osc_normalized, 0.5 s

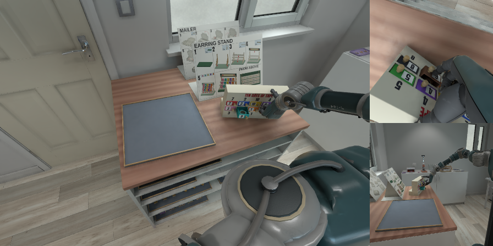R 169 -742 932, 58 -75 -32, -19 26 -95, 65, tips 15 -9 124, 15 98 126, 6 43 74, -10 40 65, -21 39 59. Base. Head -50 48. Camera 99 -64 1422, 43 -51 -74, -77 -64 0

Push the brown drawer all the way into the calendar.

[0.013, -0.017, -0.007, -0.091, -0.067, -0.004, -0.04, 0.000, 0.000, 0.000, 0.001, 0.010, 0.004, 0.000, 0.000, 0.000, 0.000, 0.000, 0.000, 0.000, 0.000, 0.000, 0.000, 0.000, 0.000, 0.000, 0.000]
